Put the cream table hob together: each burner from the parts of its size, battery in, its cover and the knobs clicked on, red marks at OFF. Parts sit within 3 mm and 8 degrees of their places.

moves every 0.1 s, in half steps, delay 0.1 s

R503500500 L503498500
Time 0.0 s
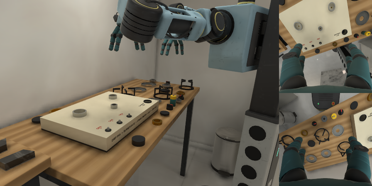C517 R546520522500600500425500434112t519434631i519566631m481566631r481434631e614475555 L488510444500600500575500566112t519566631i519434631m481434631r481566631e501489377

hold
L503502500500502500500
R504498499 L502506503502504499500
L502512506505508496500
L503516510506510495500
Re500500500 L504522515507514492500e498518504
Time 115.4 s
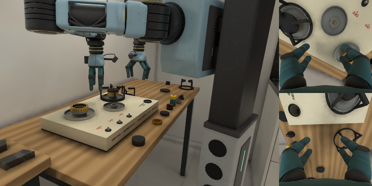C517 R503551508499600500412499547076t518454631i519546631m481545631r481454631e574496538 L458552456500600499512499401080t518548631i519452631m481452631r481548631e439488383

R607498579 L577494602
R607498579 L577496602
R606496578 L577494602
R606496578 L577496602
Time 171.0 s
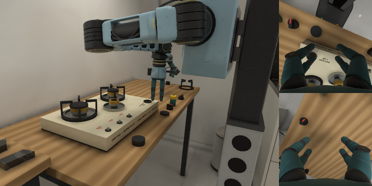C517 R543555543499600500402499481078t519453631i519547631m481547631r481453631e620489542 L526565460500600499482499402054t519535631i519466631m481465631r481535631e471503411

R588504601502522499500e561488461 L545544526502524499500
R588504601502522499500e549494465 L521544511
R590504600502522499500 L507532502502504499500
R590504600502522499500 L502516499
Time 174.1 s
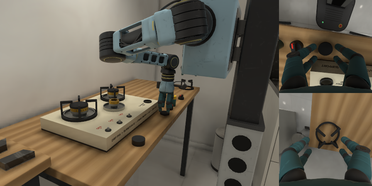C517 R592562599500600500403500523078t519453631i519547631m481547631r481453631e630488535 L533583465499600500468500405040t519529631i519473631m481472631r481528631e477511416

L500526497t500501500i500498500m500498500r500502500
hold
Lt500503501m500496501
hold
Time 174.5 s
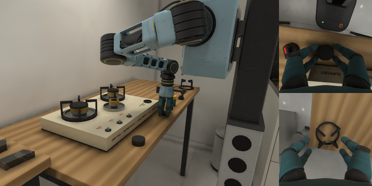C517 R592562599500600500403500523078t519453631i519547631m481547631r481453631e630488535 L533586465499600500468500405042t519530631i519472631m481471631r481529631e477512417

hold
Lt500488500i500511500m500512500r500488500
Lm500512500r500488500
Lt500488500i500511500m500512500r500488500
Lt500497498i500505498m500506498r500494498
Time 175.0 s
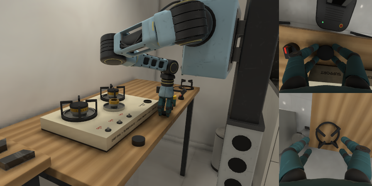C517 R592562599500600500403500523078t519453631i519547631m481547631r481453631e630488535 L533586465500600500468500405027t519521632i519478631m481477632r481522632e477512417

Lt500491496i500515494m500516494r500484494
Lt500488494i500520491m500521490r500480491
Lt499490496i500517493m500518492r500482492
Lr500483493
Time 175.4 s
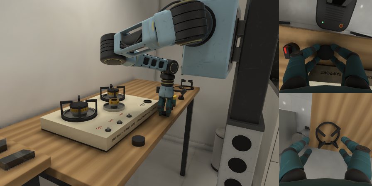C517 R592562599500600500403500523078t519453631i519547631m481547631r481453631e630488535 L533586465500600500468500405023t519519630i519480630m481480631r481521631e477512417

Li500516494m500517494
hold
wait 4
L502488499
L500470497
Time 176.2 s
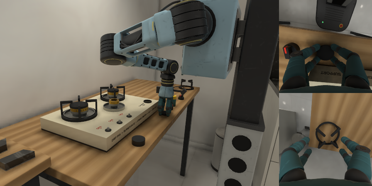C517 R592562599500600500403500523078t519453631i519547631m481547631r481453631e630488535 L533586465500600500468500405024t519520630i519480630m481479630r481521630e477512417

L500444497
L499416496
L488406494t500488496i500519493m500520492r500480492
L470414488t500487495i500522491m500523490r500477490
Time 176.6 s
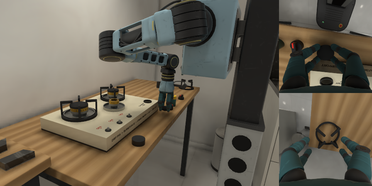C517 R592562599500600500403500523078t519453631i519547631m481547631r481453631e630488535 L533576465500600500468500405024t519520630i519480630m481479630r481521630e475506416

R500496497 L444432480t500485494i500524489m500525488r500474488
L415452472t499485494m500525489
L395464465500500500500
R500498497 L384470461
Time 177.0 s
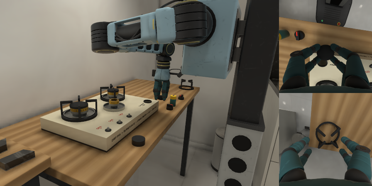C517 R592562599500600500403500523078t519453631i519547631m481547631r481453631e630488535 L522565462500600500468500405023t519519630i519480630m481480630r481520630e468501405

L381472461e467464405
L381472461e474468404
L379472462e483474409
L379472462e489478415
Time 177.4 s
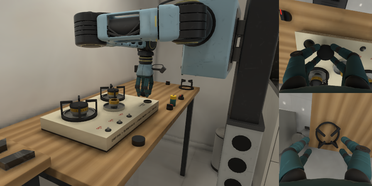C517 R592562599500600500403500523078t519453631i519547631m481547631r481453631e630488535 L501560455500600501468501405023t519519630i519480630m481480630r481520630e462496387

L381474461e496482422
L385476463e499482430
L401486468
L425500475
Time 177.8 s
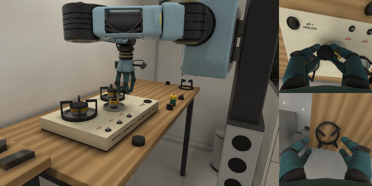C517 R592562599500600500403500523078t519453631i519547631m481547631r481453631e630488535 L481555449500600501468501405023t519519630i519480630m481480630r481520630e462493374

L454508483
L477508490
hold
hold
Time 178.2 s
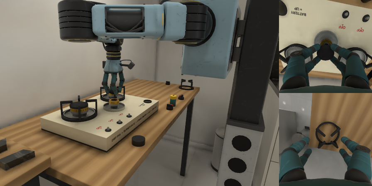C517 R592562599500600500403500523078t519453631i519547631m481547631r481453631e630488535 L473556447500600500468500405023t519519630i519480630m481480630r481520630e462493371

hold
hold
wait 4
L505510496
L508524494
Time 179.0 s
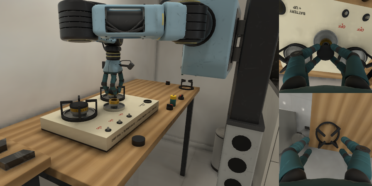C517 R592562599500600500403500523078t519453631i519547631m481547631r481453631e630488535 L473557447500600500468500405023t519519630i519480630m481480630r481520630e462493371

L508532494
L505532494
L502528496
L502522496
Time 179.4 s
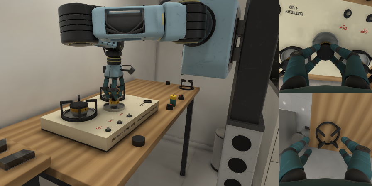C517 R592562599500600500403500523078t519453631i519547631m481547631r481453631e630488535 L474563446500600500468500405023t519519630i519480630m481480630r481520630e462496371

L500512497t499486495i501524489m501525489r501475488
hold
hold
hold
R496510501t500506500i500495500m500494500r500504500 Lt499490496i501519492m501519492r501481492
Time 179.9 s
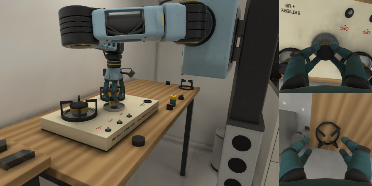C517 R592562599500600500403500523078t519453631i519547631m481547631r481453631e630488535 L474564446500600500468500405023t519519630i519480630m481480630r481520630e462497371

R491526502 Lt500496499i500507498m500507498r500493498
R488546504t500505500i500495500r500504500 Lt500501500i500499500m500499500r500501500
R491558505501500502500t500501500i500499500m500498500r500501500 L502494499t500503500i500497500m500497500r500503500
R494554502t500506500i500491500m500491500r500509500 L500480497t500505500i500495500m500495500r500504500
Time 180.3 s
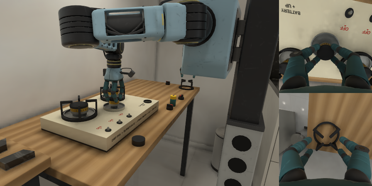C517 R590569600500600500403500523068t519458631i519542631m481542631r481457631e627489538 L474564446500600500468500405028t519522630i519478630m481478630r481523630e462496371

R499544498t500501500i500498500m500499500r500503500 L498462494t499515500i500485500m500486500r500514500
R500524497 L488444479t499514501i500487501
R500510497 L477438460t499509501
L457448435r500504501
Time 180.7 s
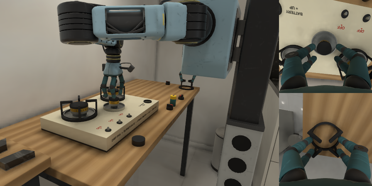C517 R590575601500600500403500523064t519460631i519539631m481540631r481460631e625490539 L472556443499600501468500405054t519536631i519465631m481465630r481535630e463493367

Ri500501500 L441466411e519480414
L432482399m500499501e529486404
L430490393e536492406
L428494391e541498413
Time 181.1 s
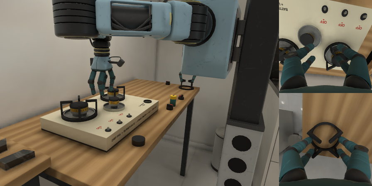C517 R590575601500600500403500523064t519460631i519540631m481540631r481460631e625490539 L461551428500600501468501405056t518536631i519464631m481463631r481536631e467491351

L427494390e543500419
L426494391e545500427
L427496392e543500439
L430496393e541500448
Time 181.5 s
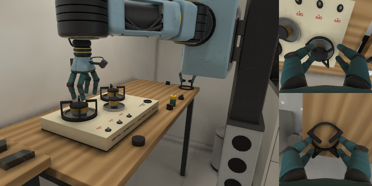C517 R590575601500600500403500523064t519460631i519540631m481540631r481460631e625490539 L448551409500600501468501405056t518536631i519464631m481463631r481536631e475491337

L434496399e535500457
L445496416
L461498439
L477498464
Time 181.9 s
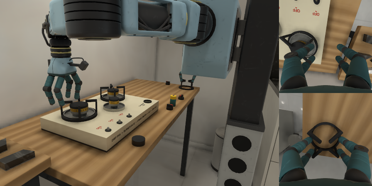C517 R590574600500600500403500523064t519460631i519540631m481540631r481460631e625490539 L438550394500600501468501405056t518536631i519464631m481463631r481536631e481491331

hold
hold
hold
hold
hold
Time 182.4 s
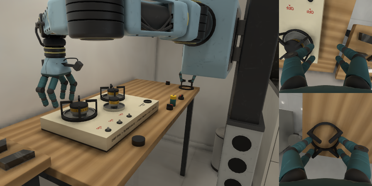C517 R590575601500600500403500523064t519460631i519540631m481540631r481460631e625490539 L437550392500600500468500405056t518536631i519464631m481463631r481536631e482491330

hold
R503498498
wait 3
R502498499t500506500i500494500m500494500r500506500
R502496499t500512500i500488500m500488500r500512500
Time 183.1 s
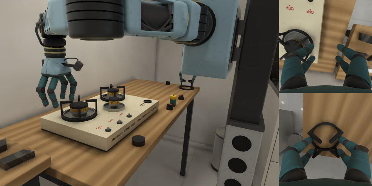C517 R590574601500600500403500523062t519461631i519539631m481539631r481461631e625490539 L437550392500600500468500405056t518536631i519464631m481463631r481536631e482491330

Rt500512500i500488500m500488500r500512500
Rt500501500i500499500m500499500r500501500
Rt500505499i500489498m500490498r500510498
Rt500513496i500477494m500478494r500521494
Rt500519495i500470491m500470491r500529491
Rm500472492
L500500497
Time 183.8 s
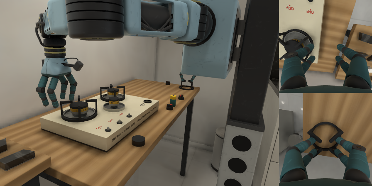C517 R590574601500600500403500523046t518469630i519531631m481531631r481469631e625490539 L437550392500600500468500405056t518536631i519464631m481463631r481536631e482491330

R500492497
R497476492
R487456483
R461448457500502500500
R435448426
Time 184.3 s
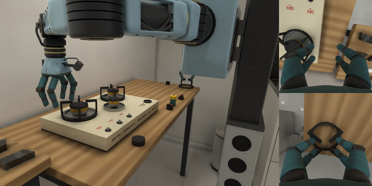C517 R588569598500600500403500524046t518469630i519531631m481531631r481469631e628488537 L437550393500600500468500405056t518536631i519464631m481463631r481536631e482491330

R413454401498504501500
R401458385498506501500e514498489
R394462377498506501500e505506496
R392464374498506501500e492506506
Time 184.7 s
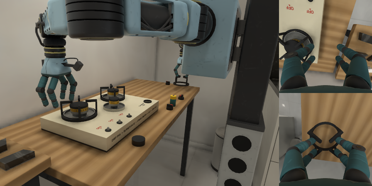C517 R572562580500600500404500527046t518469630i519531631m481531631r481469631e631487535 L437550392500600500468500405056t518536631i519464631m481463631r481536631e482491330

R394466372498506501500
R394466372498506501500
R395466371498506501500
R397464370498506501500
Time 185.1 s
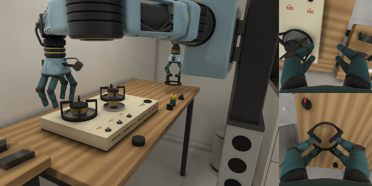C517 R553557559500600501405500530046t518469630i519531631m481531631r481469631e626488539 L437550392500600500468500405056t518536631i519464631m481463631r481536631e482491330

R398466369498506501500
R398466369498506501500
R400466368498506501500
R399464366498506501500e367520544
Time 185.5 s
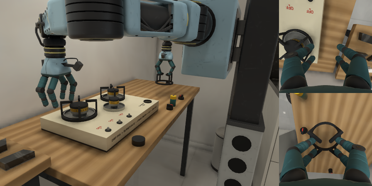C517 R535551537500600501406500534046t518469630i519531631m481531631r481469631e611492547 L437550392500600500468500405056t518536631i519464631m481463631r481536631e482491330

R400464365498506501500e356512536
R403464365498506501500
R405466364498506501500
R406464363
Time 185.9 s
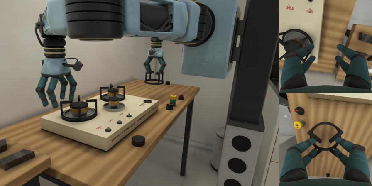C517 R518545514500600501407500538046t518469630i519531631m481531631r481469631e584494551 L436550392500600500468500405056t518536631i519464631m481463631r481536631e482491330

R406466363498506501500
R408466361
R409472360497506502500e341488431
R410480357497506502500 Le497498502
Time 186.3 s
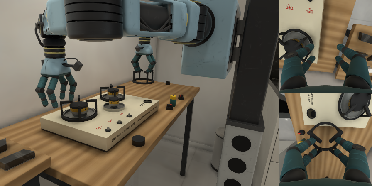C517 R502540490501600501409500541046t518469630i519531631m481531631r481469631e555494544 L436550392500600500468500405056t518536631i519464631m481463631r481536631e482491330

R410488357500506503500
R411492359500506503500
R413498358500506503500
R417504360497506502500i499473492m499473492r499527492
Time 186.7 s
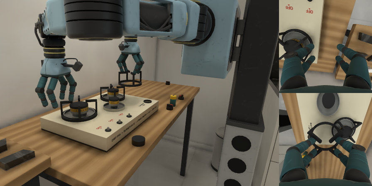C517 R486539466501600501410500544046t518469630i519531631m481531631r481469631e533491526 L436550392500600500468500405056t518536631i519464631m481463631r481536631e482490330

R426522375497506502500i499473492m499473492r499527492
R442544398i499473492m499473492r499527492
R463558435i499473492m499473492r499527492
R481560466i499473492m499473492r499527492
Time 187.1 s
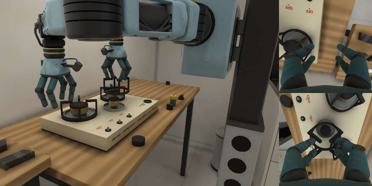C517 R474545448501600500412501547046t518469630i519531631m481531631r481469631e522494507 L436550392500600500468500405056t518536631i519464631m481463631r481536631e482490330

R496542488500500503500i499473492m499473492r499527492
R500522497i498473492m498473492r498527492
Ri498473492m498473492r498527492
Ri498473492m498473492r498527492
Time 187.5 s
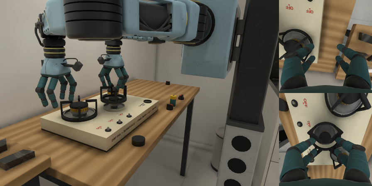C517 R473551446500600500412500547046t518469630i519531631m481531631r481469631e522497505 L436550392500600500468500405056t518536631i519464631m481463631r481536631e482490330

Ri498473492m498473492r498527492
Ri498473491m498473492r498527492
Ri498473491m498473492r498527492
Ri498473492m498473492r498527492
Rt501517496i498473492m498473492r498527492
Ri498473492m498473492r498527492
Ri498473492m498473492r498527492
Ri498473492m498473492r498527492
R505496504i498473492m498473492r498527492
Ri498473492m498473492r498527492
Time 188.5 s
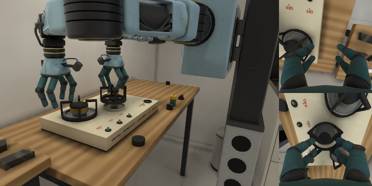C517 R473551446500600500412500547046t518469630i519531631m481531631r481469631e522497506 L436550392500600500468500405056t518536631i519464631m481463631r481536631e482490330

Ri498473492m498473492r498527492
Ri498473492m498473492r498527492
Ri498473492m498473492r498527492
Ri498473492m498473492r498527492
Ri498473492m498473492r498527492
R503506500i498473492m498473492r498527492
R504522499i498473492m498473492r498527492
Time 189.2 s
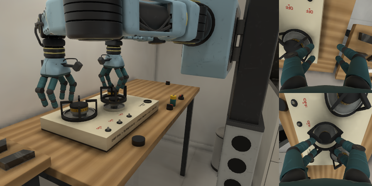C517 R473551446500600500412500547046t518469630i519531631m481531631r481469631e522497506 L436550392500600500468500405056t518536631i519464631m481463631r481536631e482490330

R504534499i498473492m498473492r498527492
R504534499i498473492m498473492r498527492
R504530499i498473492m498473492r498527492
R503526500i498473492m498473492r498527492
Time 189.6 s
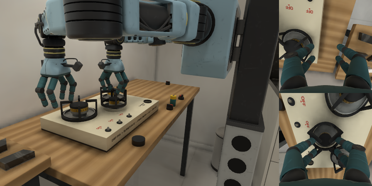C517 R473557446500600500412500547046t518469630i519531631m481531631r481469631e522500505 L436550392500600500468500405056t518536631i519464631m481463631r481536631e482490330

R504520502i497473492m497473492r497527492
Ri497473492m497473492r497527492
Ri497473492m497473492r497527492
R503498500i497473492m497473492r497527492
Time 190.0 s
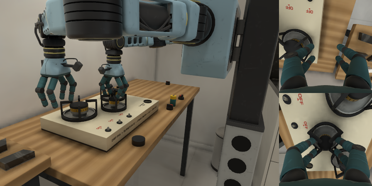C517 R474560446500600500412500547046t518469630i519531631m481531631r481469631e522501505 L436550392500600500468500405056t518536631i519464631m481463631r481536631e482490330

Ri497473492m497473492r497527492
Ri497473492m497473492r497527492
R503498500t501513498i498479495m498479495r498520495
Rt500504499i499493499m499493499r499507499
Rt500499500i500501500m500501500r500499500
Rt500497500i500503500m500503500r500497500
Rt500496500i500505500m500505500r500496500
Rt501486500i500513500m500514500r500486500
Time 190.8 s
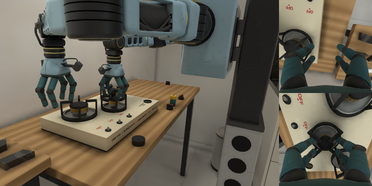C517 R474560446500600500412500547054t518465630i519535631m481535631r481466631e522501505 L436550392500600500468500405056t518536631i519464631m481463631r481536631e482490330

Rt501486500i500514500m500514500r500486500
Rt501492500i500508500m500508500r500491500
Rt500499500m500502500r500497500
hold
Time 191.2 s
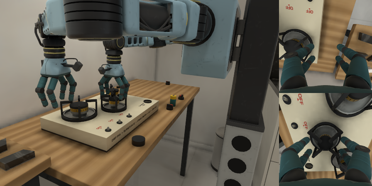C517 R474560446500600500412500547076t518454631i519546631m481546631r481454631e522501505 L436550392500600500468500405056t518536631i519464631m481463631r481536631e482490330

Rr500501500
hold
R504496502
R505478504e499482506
R509460505500496500500
R525452519500484500500
R545456536500468500500
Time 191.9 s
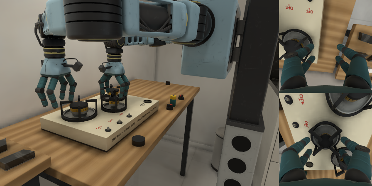C517 R474556447500600500411500545076t518454631i519546631m481546631r481454631e523498507 L436550392500600500468500405056t518536631i519464631m481463631r481536631e482491330

R569470560500450500500
R590482577500434500500
R605490586500426500500
R610494590502422499500
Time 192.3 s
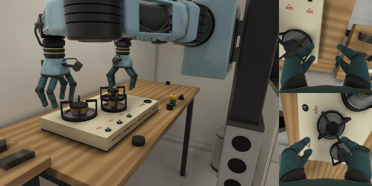C517 R486551457499600500401499516076t518454631i519546631m481546631r481454631e531497523 L436550392500600501468500405056t518536631i519464631m481463631r481536631e482491330

R610494590502422496500e585492591
R603494584502424496500e589488583
R587496569502438496500
R565498551500454497500
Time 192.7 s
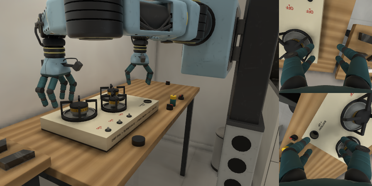C517 R504550472499600500404499471076t518454631i519546631m481546631r481454631e546495538 L436550392500600500468500405056t518536631i519464631m481463631r481536631e482491330

R539498531500472497500
hold
hold
hold
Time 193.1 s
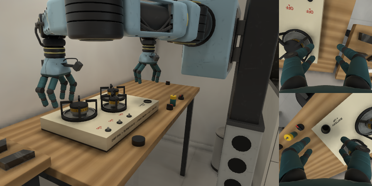C517 R510550477500600500410499456076t518454631i519546631m481546631r481454631e551495541 L436550392500600500468500405056t518536631i519464631m481463631r481536631e482491330

hold
hold
B498497502
B494490507
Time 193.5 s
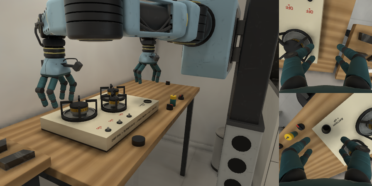C517 R510550477500600500410500456076t518454631i519546631m481546631r481454631e551495542 L436550392500600500468500405056t518536631i519464631m481463631r481536631e482491330

B487479514
B481469522
B476459528
B472452533
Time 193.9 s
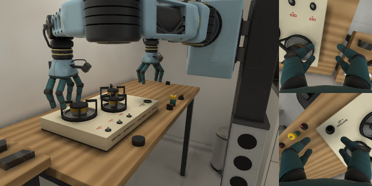C517 R517550480500600500413500451076t518454631i519546631m481546631r481454631e557495548 L448550391500600501473500404056t518536631i519464631m481463631r481536631e501491332

B469448536
B468446538
B469446537
B471449535
